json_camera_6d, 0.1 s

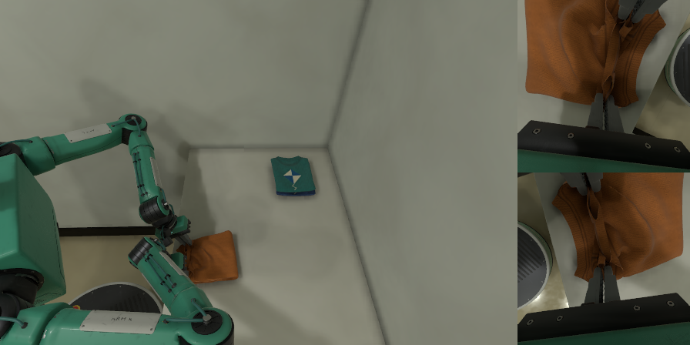R -254 344 1006, 33 55 77, 94 -30 -19, 4. L -262 257 1089, 35 65 67, -93 34 15, 4. Base. Camera 1018, 4 -68 -73
{"right": {"position": [-0.254, 0.344, 1.006], "rotation": [-0.126, -0.784, 0.609, 0.936, -0.296, -0.188], "gripper": 0.004}, "left": {"position": [-0.262, 0.257, 1.089], "rotation": [0.129, 0.675, -0.726, -0.928, 0.340, 0.151], "gripper": 0.004}, "base": [0.000, 0.000, 0.000]}

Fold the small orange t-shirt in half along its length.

{"right": {"position": [-0.259, 0.345, 1.005], "rotation": [-0.125, -0.785, 0.607, 0.939, -0.291, -0.183], "gripper": 0.000}, "left": {"position": [-0.265, 0.257, 1.090], "rotation": [0.129, 0.676, -0.726, -0.928, 0.340, 0.151], "gripper": 0.000}, "base": [0.000, 0.000, 0.000]}
